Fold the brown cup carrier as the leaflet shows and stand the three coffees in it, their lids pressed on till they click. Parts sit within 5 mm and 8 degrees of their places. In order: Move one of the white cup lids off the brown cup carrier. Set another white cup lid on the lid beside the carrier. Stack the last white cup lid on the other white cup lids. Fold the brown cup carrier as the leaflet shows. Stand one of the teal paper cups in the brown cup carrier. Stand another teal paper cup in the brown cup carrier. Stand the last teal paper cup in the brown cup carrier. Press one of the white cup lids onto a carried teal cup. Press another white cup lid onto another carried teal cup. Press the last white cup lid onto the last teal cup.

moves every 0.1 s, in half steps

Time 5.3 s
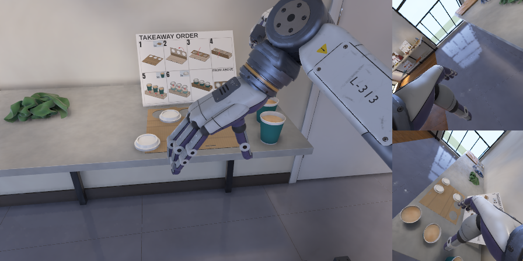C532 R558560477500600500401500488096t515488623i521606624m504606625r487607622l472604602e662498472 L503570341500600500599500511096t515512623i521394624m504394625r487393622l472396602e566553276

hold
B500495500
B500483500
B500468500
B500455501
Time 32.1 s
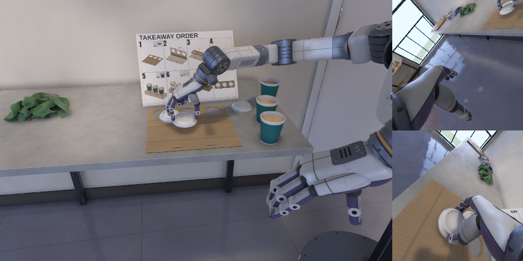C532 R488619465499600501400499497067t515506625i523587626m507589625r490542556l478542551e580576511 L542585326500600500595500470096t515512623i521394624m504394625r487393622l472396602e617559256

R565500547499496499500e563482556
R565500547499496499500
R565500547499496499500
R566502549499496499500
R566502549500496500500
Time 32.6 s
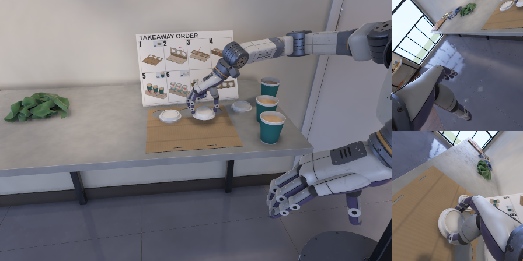C532 R506619478499600500400499493067t515506625i523587626m507589625r490542556l478542551e598571525 L542585326500600500595500470096t515512623i521394624m504394625r487393622l472396602e617559256

R565500550501496499500
R565500547500496497500
R563500546499496499500
R566500549500496500500
R566500549500496500500
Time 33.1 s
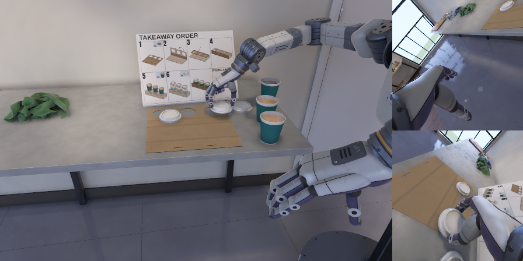C532 R523619491499600500401499490067t515506625i523587626m507589625r490542556l478542551e617561533 L542585326500600500595500470096t515512623i521394624m504394625r487393622l472396602e617559256

R565500547500496500500
R565502550499496499500
R564502549499496499500
R563504546500496500500
R559508542500496500500
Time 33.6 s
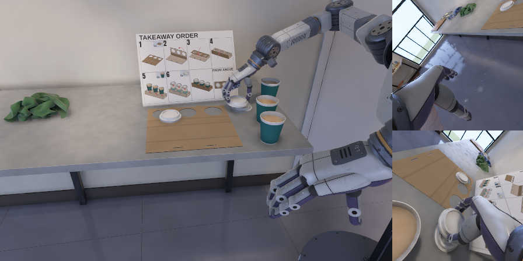C532 R540620503499600500401499486067t515506625i523587626m507589625r490542556l478542551e636547536 L542585326500600500595500470096t515512623i521394624m504394625r487393622l472396602e617559256

R541516532
R521528516
R504526504
R499514499
hold
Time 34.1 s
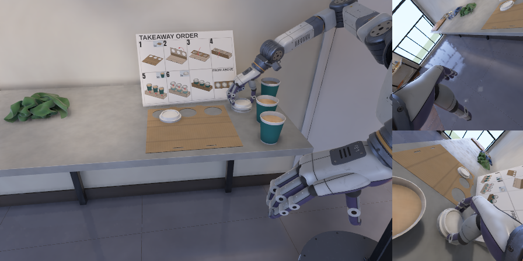C532 R544624506500600500401500485067t515506625i523587626m507589625r490542556l478542551e640543535 L542585326500600500595500470096t515512623i521394624m504394625r487393622l472396602e617559256

R500500500
hold
Rt500508500i500497500m500495500
Rt499500500i500499500m500500501
Rt500498500i500502500m500502500
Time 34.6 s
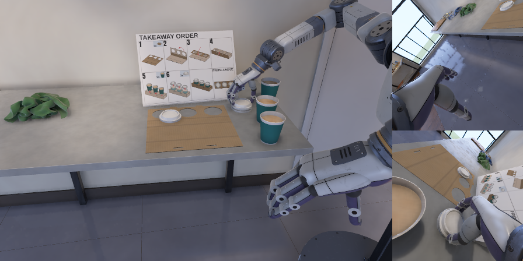C532 R544624506500600500401500485069t514505625i523587626m507589626r490542556l478542551e640543535 L542585326500600500595500470096t515512623i521394624m504394625r487393622l472396602e617559256

Rt500496500i500504500m500505500
Rt501493500i500509500m500508499r500499502l500499501
Rr500497503l501498505
Ri500504500m500503500r500499506l500499503
Rr500500504l501498505
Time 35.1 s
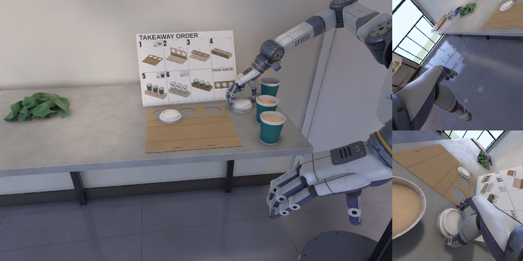C532 R544624506500600500401500485084t515497625i524596626m507597625r490540561l478541554e640543535 L542585326500600500595500470096t515512623i521394624m504394625r487393622l472396602e617559256

Rr500499503l500500503
Rr500500502l500500502
R500486500r500500502l500500502
R499460499r500500502
R477450493r500500502
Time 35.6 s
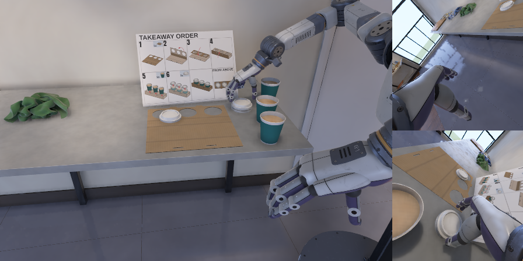C532 R544619506499600500401499485084t515497625i524596626m507597626r490540565l478540559e641542535 L542585326500600500595500470096t515512623i521394624m504394625r487393622l472396602e617559256

R440464483501504499500r500500502
R408484474500506500500l501499501
R395500470500506500500
R392506471500508500500
R393506469500508500500e397566477
